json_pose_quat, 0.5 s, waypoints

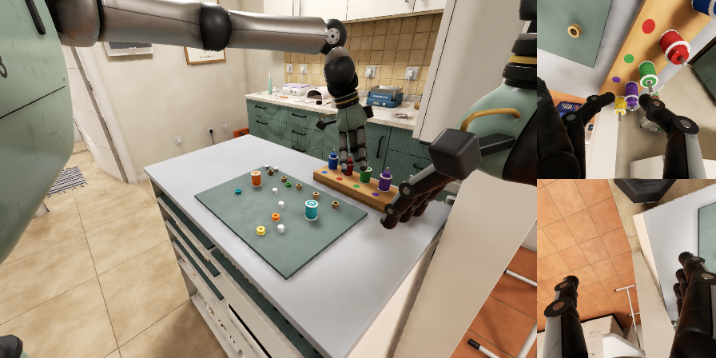R 446 -190 245, 0 0 -100, 0 100 0, 126, tips 0 -75 145, 23 74 147, 0 74 147, -23 74 147. L 705 192 135, 21 -28 -94, 81 58 1, 31, tips 0 25 145, 23 -101 131, 0 -23 147, -23 -98 133. Base. Camera 211 -253 422, 36 79 -49, 90 -44 -5
{"right": {"position": [0.446, -0.190, 0.245], "rotation": [0.001, 0.000, -1.000, 0.000], "gripper": 0.126, "thumb": [0.000, -0.075, 0.145], "index": [0.023, 0.074, 0.147], "middle": [0.000, 0.074, 0.147], "ring": [-0.023, 0.074, 0.147]}, "left": {"position": [0.705, 0.192, 0.135], "rotation": [0.160, 0.451, 0.875, -0.077], "gripper": 0.031, "thumb": [0.000, 0.025, 0.145], "index": [0.023, -0.101, 0.131], "middle": [0.000, -0.023, 0.147], "ring": [-0.023, -0.098, 0.133]}, "base": [0.000, 0.000, 0.000]}

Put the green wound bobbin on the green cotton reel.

{"left": {"position": [0.569, 0.321, 0.063], "rotation": [0.146, 0.575, 0.798, -0.102], "thumb": [0.000, 0.026, 0.145], "index": [0.023, -0.103, 0.129], "ring": [-0.023, -0.102, 0.129]}}
